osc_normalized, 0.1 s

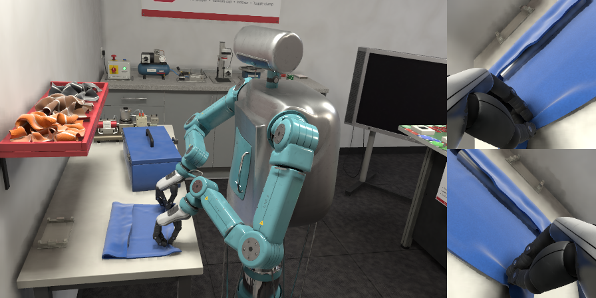R 355 -124 30, 1 0 -100, 100 -2 1, 0, tips 14 40 124, 21 44 123, 5 49 125. L 364 77 15, 2 0 -100, -100 1 -2, 3, tips 16 -39 123, 21 -55 124, 4 -57 124. Base. Camera 441 1133 768, -21 -91 -37, -98 20 6

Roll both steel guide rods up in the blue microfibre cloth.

[0.000, 0.000, 0.000, 0.000, 0.000, 0.000, 0.99, 0.000, 0.000, 0.000, 0.000, 0.000, 0.000, 0.000, 0.000, 0.000, 0.006, 0.002, 0.023, 0.000, 0.000, 0.000, 1.00, 0.000, -0.013, -0.006, 0.000, 0.009, -0.003, 0.000, 0.007, -0.003, 0.000, 0.000, 0.000]
